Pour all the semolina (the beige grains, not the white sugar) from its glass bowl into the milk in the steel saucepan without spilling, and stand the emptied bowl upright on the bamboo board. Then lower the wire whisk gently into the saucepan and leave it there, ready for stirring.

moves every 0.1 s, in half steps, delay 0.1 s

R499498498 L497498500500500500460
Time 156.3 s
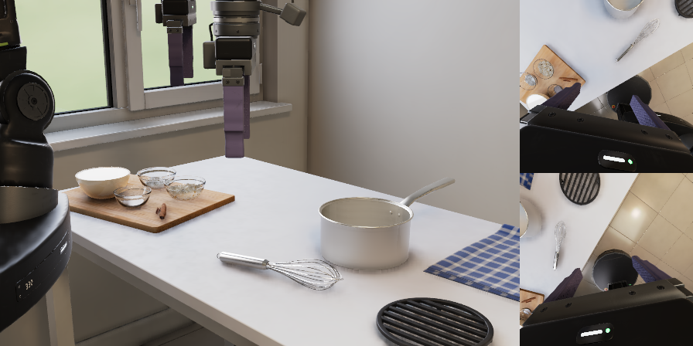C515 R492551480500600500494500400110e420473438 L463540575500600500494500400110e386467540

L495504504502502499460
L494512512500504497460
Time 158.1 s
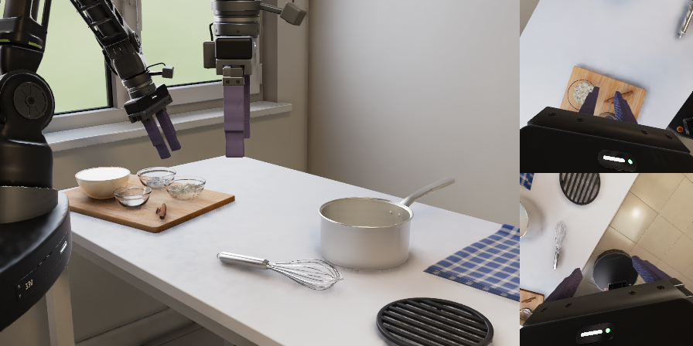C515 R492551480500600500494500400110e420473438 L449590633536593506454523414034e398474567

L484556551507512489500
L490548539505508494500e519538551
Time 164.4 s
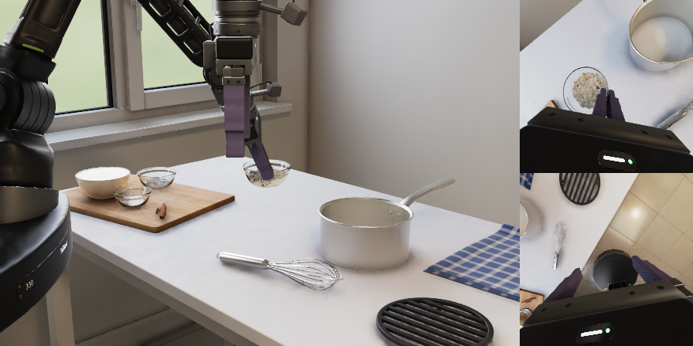C515 R492551480500600500494500400110e420473438 L505594598534589530500532405005e426476554

L574492429500480497500
L574492429502480499500
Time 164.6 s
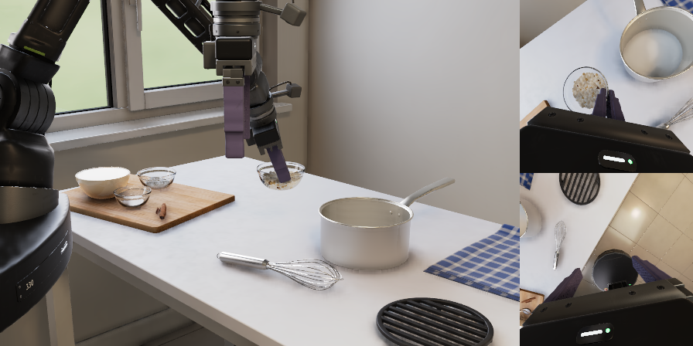C515 R492551480500600500494500400110e420473437 L516593588531589533509532406005e433478548

L575490431502480499500
L574490429499480498500
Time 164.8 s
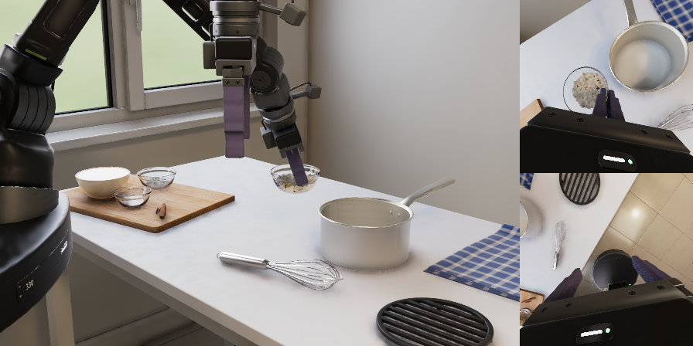C515 R492551480500600500494500400110e420472437 L524593581528589536517532407005e439481541

L574490429496482495500
L573488431491484495500
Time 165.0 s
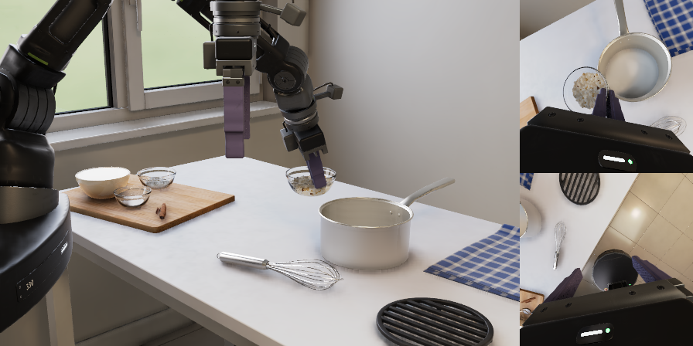C515 R492551480500600500494500400110e420472437 L533592573525589537525531408005e445485536

L573484431487486493500
L571482432480488490500
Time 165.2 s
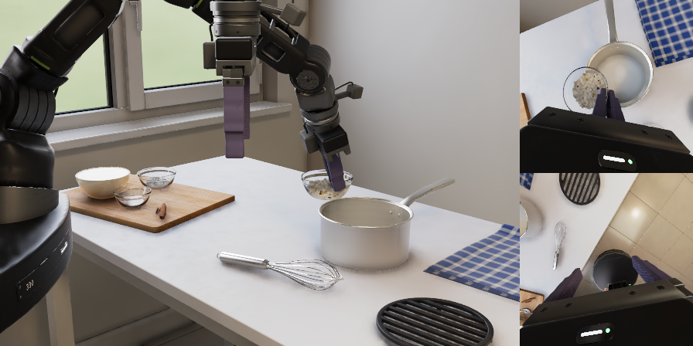C515 R492551480500600500494500400110e420472437 L541591565524590536531528409005e450490533

L570480433476492488500
L566480436472492487500
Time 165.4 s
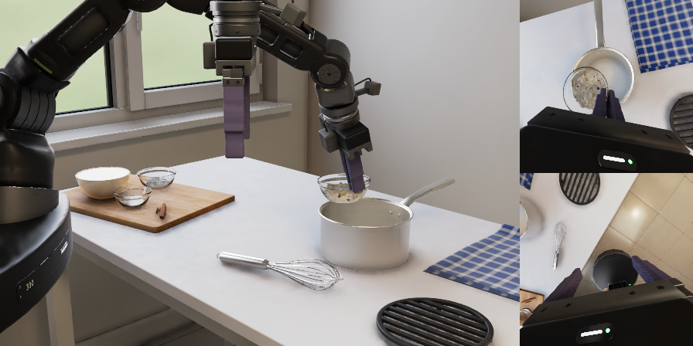C515 R492551480500600500494500400110e419472437 L547590560525591532535523409005e454494532

L565478437472492487500
L557478446475494487500
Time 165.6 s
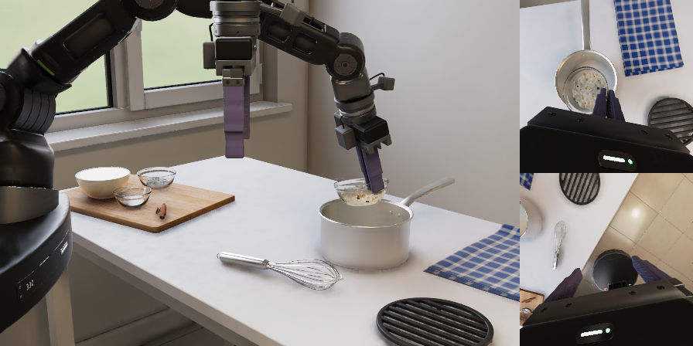C515 R492551480500600500494500400110e419472437 L557587550528594521540509409005e457497533

L545482457481496489500
L531486471487498493500
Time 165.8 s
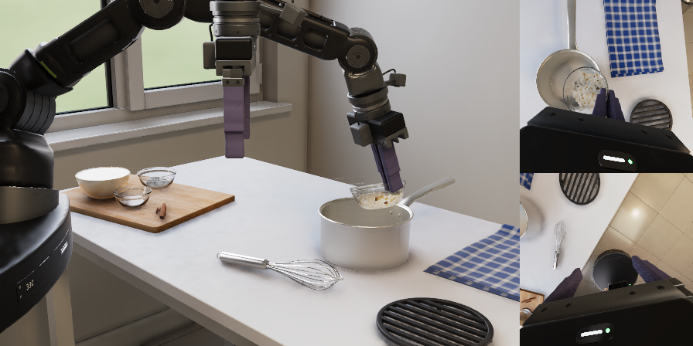C515 R492551480500600500494500400110e419472437 L564585544532594513543498410005e459501534

L518490481491498495500
L508494491
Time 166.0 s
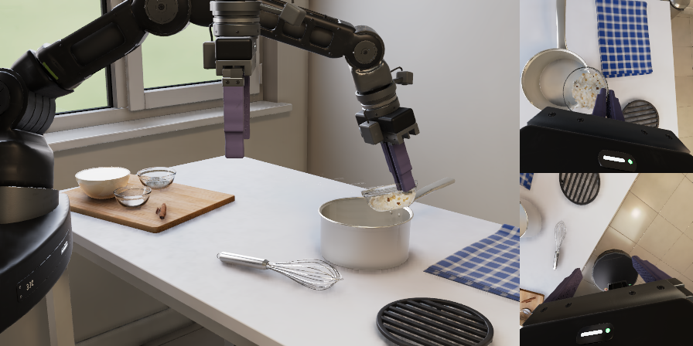C515 R492551480500600500494500400110e419472437 L568584541534594508544492411005e461503535

hold
hold
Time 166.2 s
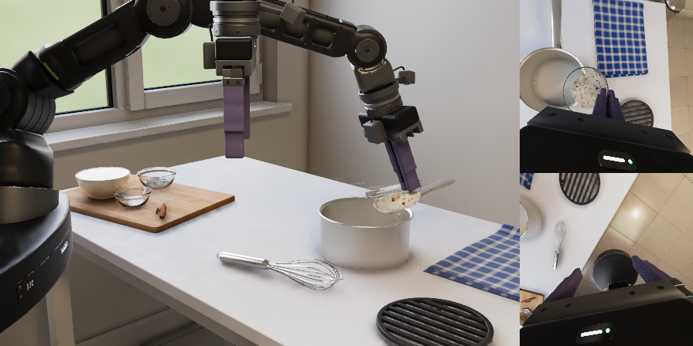C515 R492551480500600500494500400110e419472437 L569584540536593506544489411005e461504535

L497496500500500500500
hold
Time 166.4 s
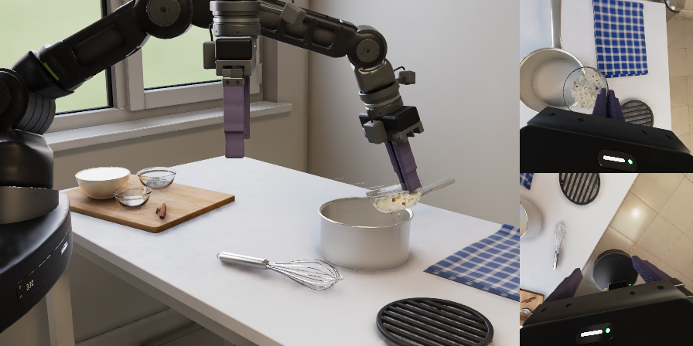C515 R492551480500600500494500400110e419472437 L569584540536593506544489411005e461504535

hold
L497496502496500498500
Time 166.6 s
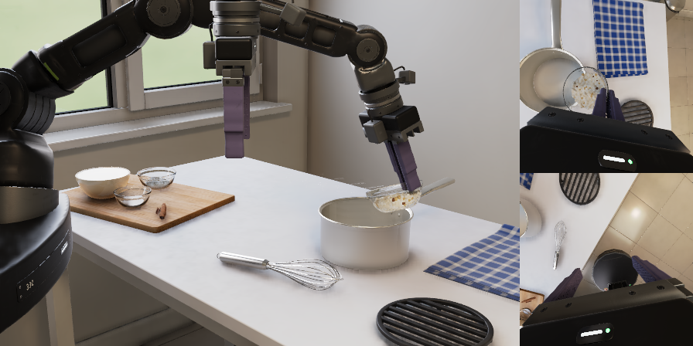C515 R492551480500600500494500400110e420472437 L569584540535593506544489411005e461504535

L497494505492500496500
L493492511487500493500
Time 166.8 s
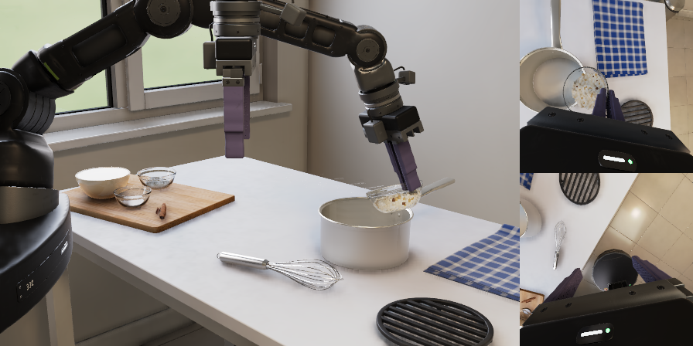C515 R492551480500600500494500400110e420472437 L569584540536593505544488411005e461504536

L491488515480500490500
L490486520473500488500
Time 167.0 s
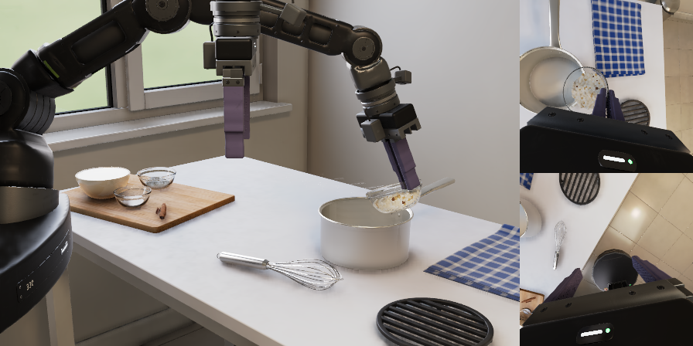C515 R492551480500600500494500400110e420472437 L569584540537593501544484412005e460502539

L490486523469500486500
L487486523466500483500
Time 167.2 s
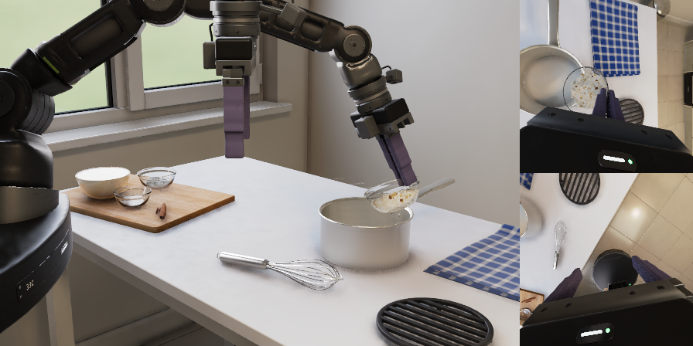C515 R492551480500600500494500400110e420472437 L568582543542590491543471414005e457499545

L486486524468500482500
L486486524469500483500
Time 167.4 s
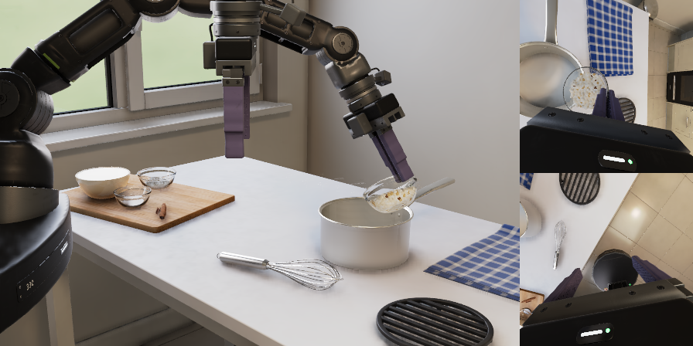C515 R492551480500600500494500400110e420472437 L567581546548585480541458419005e453497553

L487488523468500485500
L486488521469500486500
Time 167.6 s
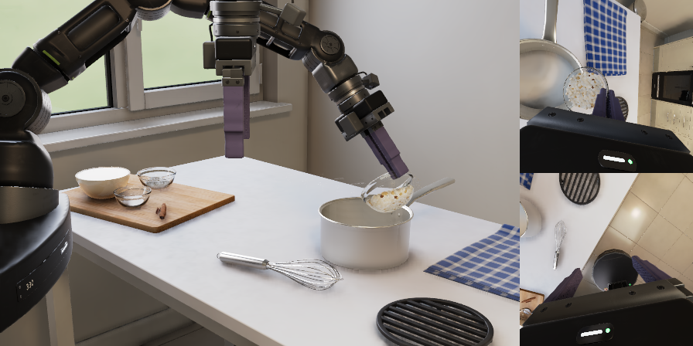C515 R492551480500600500494500400110e420472437 L566580548552581473538449423005e450496561

L486488521471500485500
L486488521473500485500
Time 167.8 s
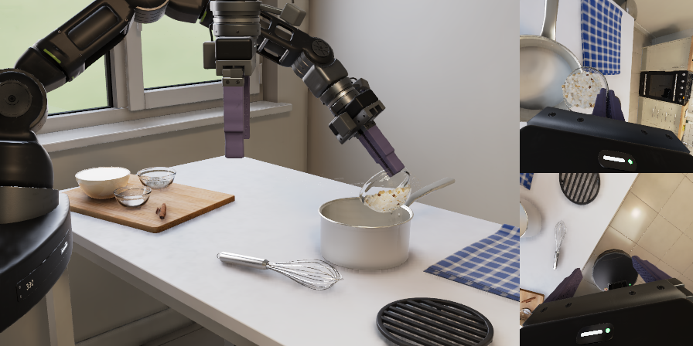C515 R492551480500600500494500400110e420472437 L565580550557574464536438430005e447498568

L486490521473500485500
L486490518473502488500
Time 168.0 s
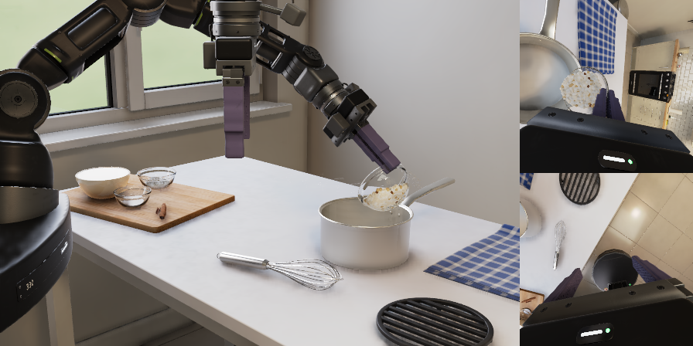C515 R492551480500600500494500400110e420472437 L563578554562564455531427439005e444500574

L488490520475502487500
L488490520475500487500
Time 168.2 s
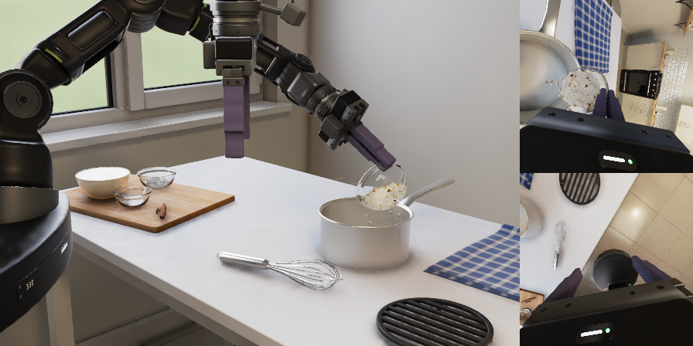C515 R492551480500600500494500400110e420472437 L562578556564557448527420446005e442503579

L486494521475500487500
L486494521477500487500
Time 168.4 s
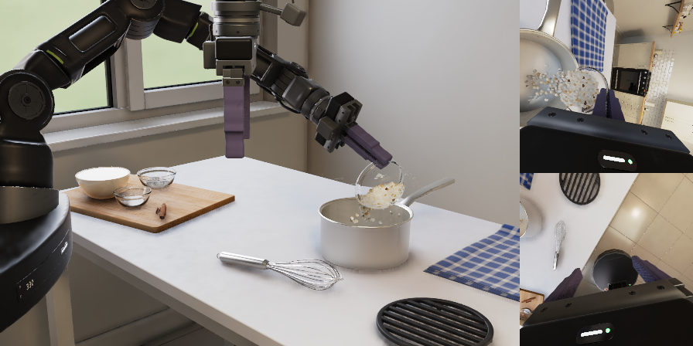C515 R492551480500600500494500400110e420472437 L561577558567548443523414454005e440506584

L488494520477500487500
L488494520476500488500
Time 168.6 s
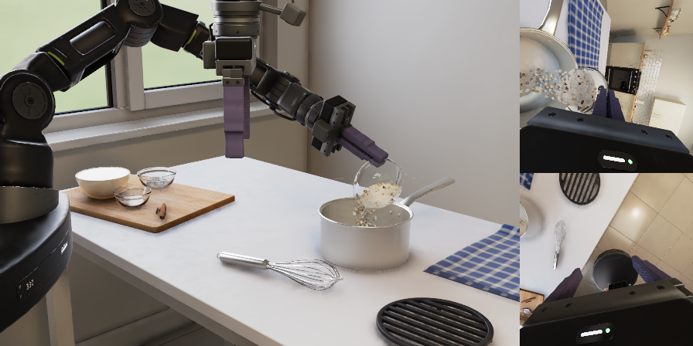C515 R492551480500600500494500400110e420472437 L559577561569540439519409462005e439510588

L488496520476500488500
L486498521475500487500
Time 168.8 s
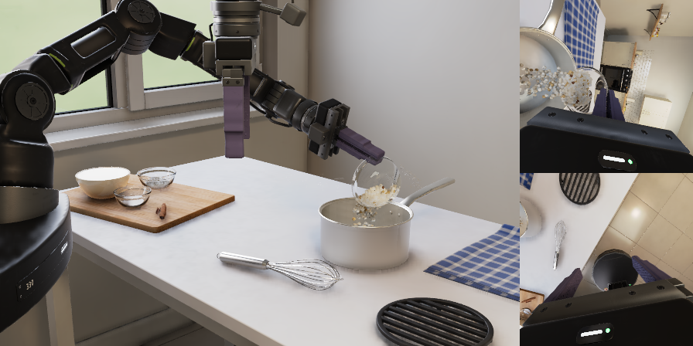C515 R492551480500600500494500400110e420472437 L558576563570531436515406471005e437514591

L484498522475500487500
L486498524473500485500
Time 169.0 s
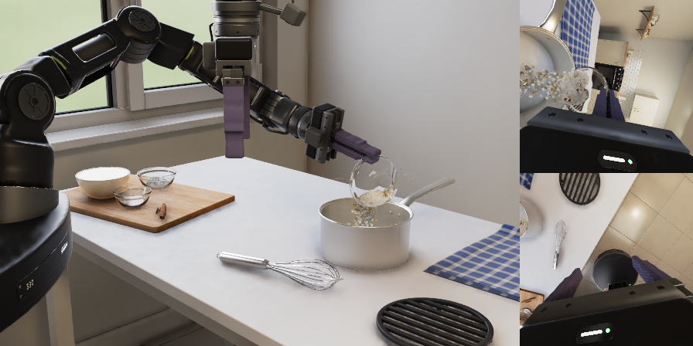C515 R492551480500600500494500400110e420472437 L557576566572522434510403480005e436520594

L486498524472500484500
L484502522475500487500
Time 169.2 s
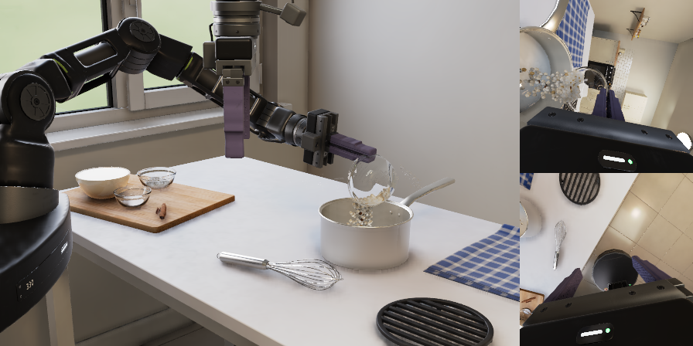C515 R492551480500600500494500400110e420472437 L556576568572514432507401487005e436525597

L486502521479500489500
L490498513484500492500
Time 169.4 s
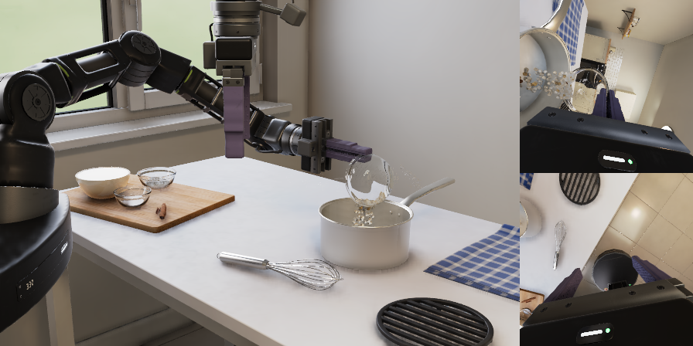C515 R492551480500600500494500400110e420472437 L554577571573503431501400497005e435532599

L493498508489500496500
L496498501495500497500
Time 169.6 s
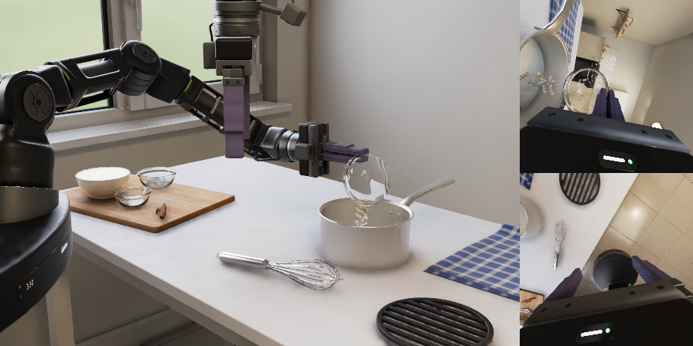C515 R492551480500600500494500400110e420472437 L553577573572494431497400506005e435536599

hold
hold
